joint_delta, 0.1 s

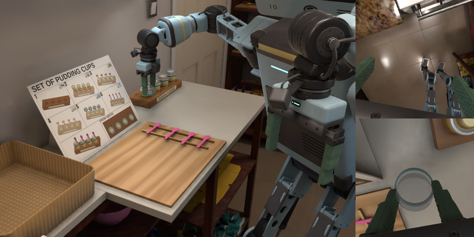R joints 72 106 -63 104 97 -79 59, 299 -614 984, -1 -1 -100, -86 -51 2, 47. L joints -15 140 40 80 129 -91 22, 507 362 1225, 0 0 -100, 0 -100 0, 110. Torso joints 463. Base. Camera 970 736 1560, -47 -77 -43, -86 51 2

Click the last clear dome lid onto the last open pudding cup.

R495521489422525503401499 L500501500499500500500500 B500500500
